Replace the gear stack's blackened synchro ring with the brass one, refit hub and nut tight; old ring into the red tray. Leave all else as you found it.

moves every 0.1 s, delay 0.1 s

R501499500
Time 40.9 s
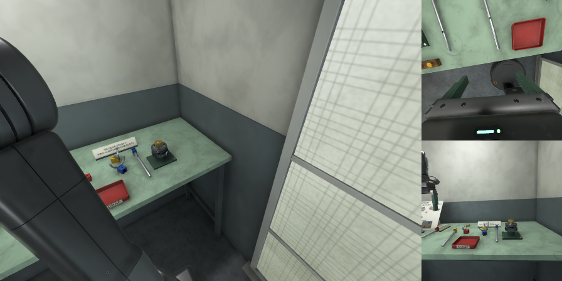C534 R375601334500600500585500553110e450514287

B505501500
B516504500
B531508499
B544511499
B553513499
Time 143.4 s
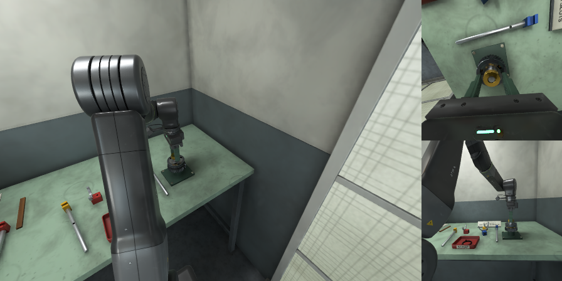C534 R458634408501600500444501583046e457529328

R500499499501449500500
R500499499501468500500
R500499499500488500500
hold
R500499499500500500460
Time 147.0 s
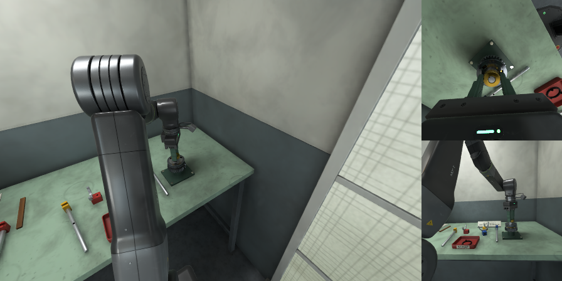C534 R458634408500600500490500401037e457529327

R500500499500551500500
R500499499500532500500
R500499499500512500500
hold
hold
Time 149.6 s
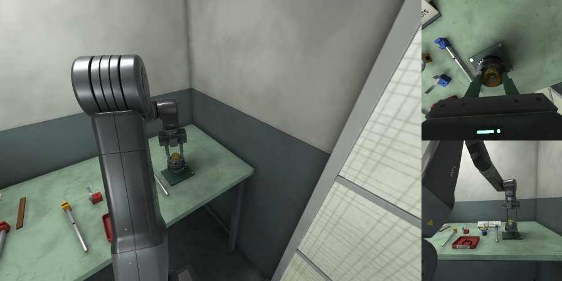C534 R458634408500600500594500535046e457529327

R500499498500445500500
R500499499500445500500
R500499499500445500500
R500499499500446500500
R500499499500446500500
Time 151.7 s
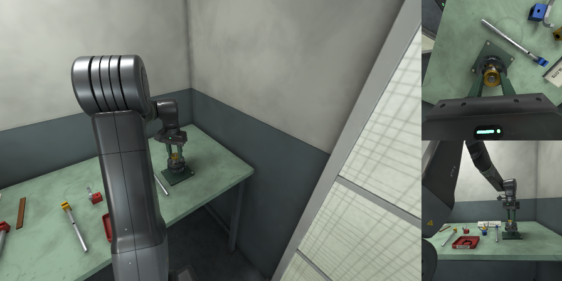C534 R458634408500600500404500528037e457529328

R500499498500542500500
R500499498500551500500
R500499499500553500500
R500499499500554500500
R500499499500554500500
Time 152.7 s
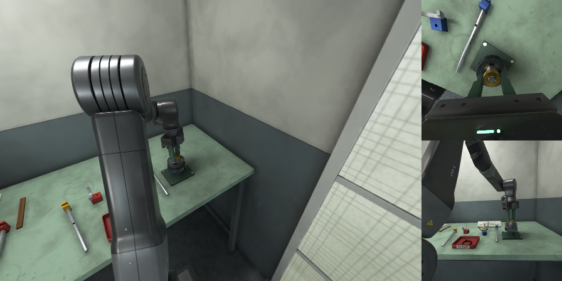C534 R458634408500600500539500592037e457529328

R500499499500554500500
R500499499500553500500
R500499499500553500500
R500499499500554500500
R500499499500554500500
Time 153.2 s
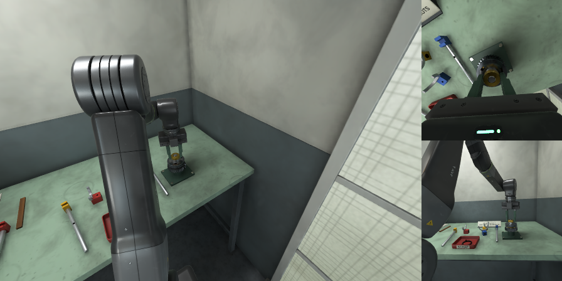C534 R458634408500600500598500519037e457529328

R500499499500554500500
R500499499500553500500
R500499499500553500500
R500499499500554500500
R500499499500554500500
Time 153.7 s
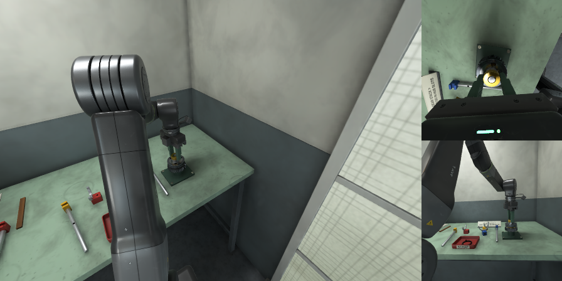C534 R458634408500600500570500429037e457529327

R500499499500554500500
R500499499500553500500
R500499499500552500500
R500499499500546500500
R500499499500540500500
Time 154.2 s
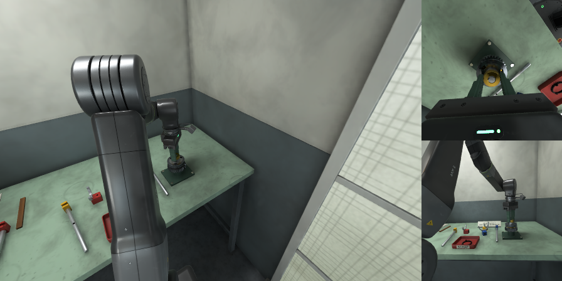C534 R458634408500600500481500402037e457529327

R500499499500537500500
R500499499500533500500
R500499499500522500500
hold
hold
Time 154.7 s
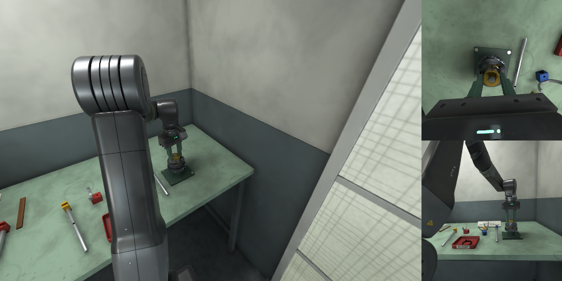C534 R458634408500600500430500428038e457529328

hold
R500499498500501500521
hold
hold
hold
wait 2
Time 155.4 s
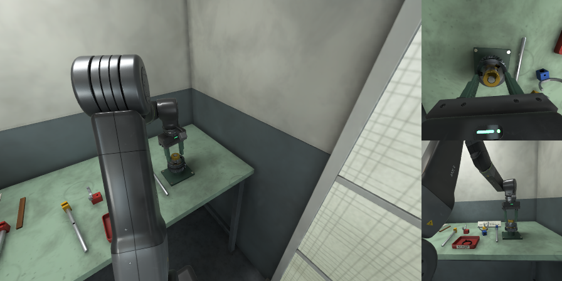C534 R458634408500600500429500429058e457529327

R500496499
R500489499
R500478499
R500467499
R500460499
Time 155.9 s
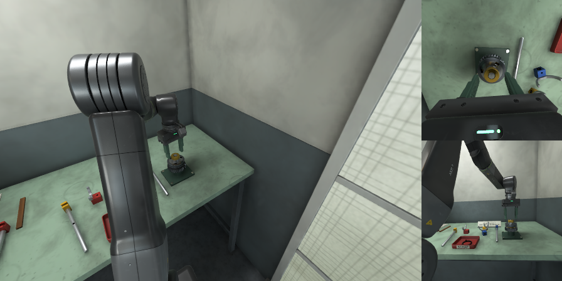C534 R458628408500600500429500430058e458528325

R500458499
R500467499
R500483498
hold
hold
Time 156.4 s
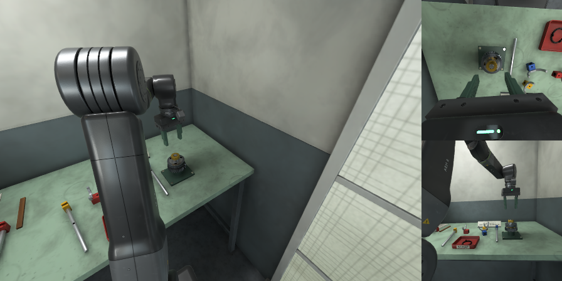C534 R458613408500600500429500430058e459525320

hold
hold
hold
hold
hold
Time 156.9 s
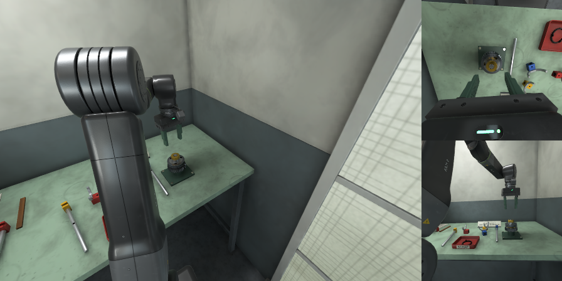C534 R458613408500600500429500430058e459525320

hold
hold
hold
hold
hold
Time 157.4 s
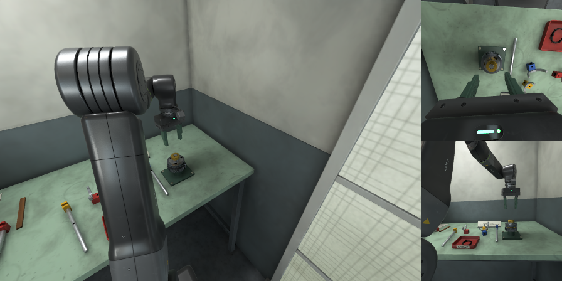C534 R458613408500600500429500430058e459525320

done
